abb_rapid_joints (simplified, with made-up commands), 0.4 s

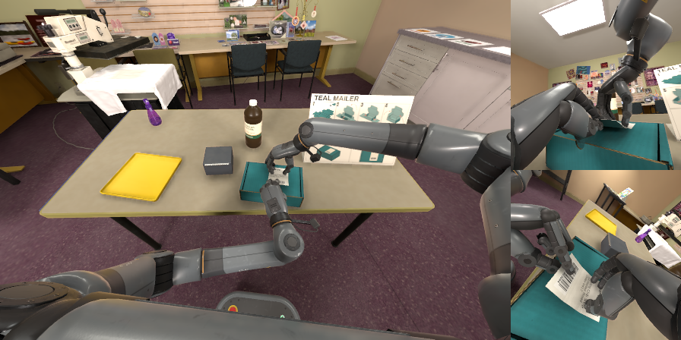R joints 81 53 -88 94 118 -42 -40, 574 -41 806, -4 1 -100, 13 99 0, 32, tips 17 22 123, 26 71 124, 6 70 123, -15 71 121. L joints 21 15 -73 90 -69 -93 128, 503 -30 816, 88 -4 -47, -41 -55 -73, 0, tips 16 -40 123, 24 -50 125, 6 -44 64, -13 -42 57. Torso joints 557. Base. Head 6 49. Camera 125 8 1310, 66 6 -75, 10 -100 0
T_ROB_R: MoveAbsJ [80.9,52.7,-87.8,93.7,117.9,-42.3,-39.8], v10, fine, tool0;
T_ROB_R: g_MoveTo 31.6;
T_ROB_R: Set_thumb [16.7,22.2,123.1];
T_ROB_R: Set_index [25.7,71.0,124.2];
T_ROB_R: Set_middle [5.6,69.7,123.4];
T_ROB_R: Set_ring [-14.8,71.5,121.2];
T_ROB_L: MoveAbsJ [21.1,14.5,-72.8,90.3,-68.9,-92.9,127.8], v10, fine, tool0;
T_ROB_L: g_MoveTo 0.0;
T_ROB_L: Set_thumb [15.9,-39.9,123.0];
T_ROB_L: Set_index [23.7,-49.7,124.7];
T_ROB_L: Set_middle [5.6,-44.4,64.3];
T_ROB_L: Set_ring [-13.5,-42.1,57.4];
Set_torso [557.2];
Set_base [0.0,0.0,0.0];
Set_head [5.6,48.7];

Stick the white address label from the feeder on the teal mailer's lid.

T_ROB_R: MoveAbsJ [80.1,52.1,-88.0,92.7,118.0,-42.3,-40.5], v20, fine, tool0;
T_ROB_R: g_MoveTo 32.3;
T_ROB_R: Set_thumb [16.6,22.6,124.1];
T_ROB_R: Set_index [25.7,71.0,125.2];
T_ROB_R: Set_middle [5.6,72.7,125.4];
T_ROB_R: Set_ring [-15.1,71.5,121.3];
T_ROB_L: MoveAbsJ [21.2,14.5,-72.6,90.3,-68.7,-92.8,127.6], v10, fine, tool0;
T_ROB_L: Set_thumb [16.7,-43.9,121.8];
T_ROB_L: Set_index [23.7,-47.3,123.8];
T_ROB_L: Set_middle [5.6,-44.4,63.3];
T_ROB_L: Set_ring [-13.6,-41.8,56.7];
Set_torso [556.3];
Set_head [5.4,48.7];
